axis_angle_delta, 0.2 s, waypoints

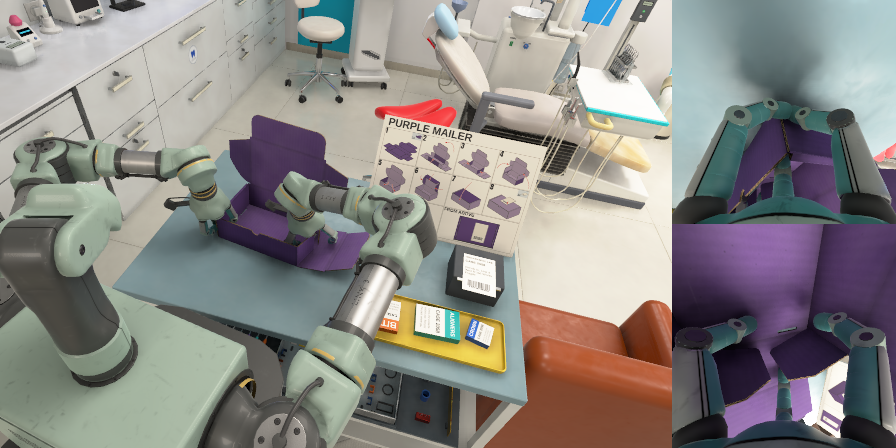R 604 -6 31, 43 2 -90, 80 -47 37, 79, tips 0 -42 144, 40 23 147, -48 28 146. L 516 214 30, 21 -1 -98, 49 87 10, 5, tips 0 11 142, 9 7 138, -7 -7 142. Base. Camera -110 -294 809, 69 22 -69, 37 -92 9

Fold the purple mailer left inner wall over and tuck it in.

right position: -0.7 0.0 0.4; rotation: -0.80 0.59 -0.10 0.4; gripper: 8.3; thumb: 0.0 -0.7 0.2; index: -0.4 -0.2 -0.1; middle: 0.3 -0.3 0.1
left position: 0.0 -0.1 -0.5; rotation: 0.45 0.89 0.04 0.5; gripper: 1.2; thumb: 0.2 -2.0 -1.3; index: -2.1 0.0 -1.3; middle: 1.1 2.5 -1.3
base: 0.0 0.0 0.0
